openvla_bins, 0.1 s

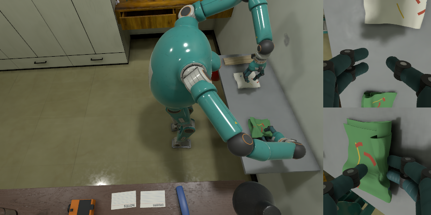R 585 151 1020, 2 -15 99, 5 99 15, 26, tips 0 -22 146, 12 21 147, -12 21 147. L 544 -174 1105, 11 54 84, 99 -8 -7, 24, tips 0 21 145, 12 -20 147, -12 -20 146. Base. Camera 1840, -5 -53 -85

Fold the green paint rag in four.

128 131 125 125 128 128 53 128 128 128 128 128 128 128 128 128 128 128 128 128 128 128 50 128 128 128 128 128 128 128 128 128 128 128 128
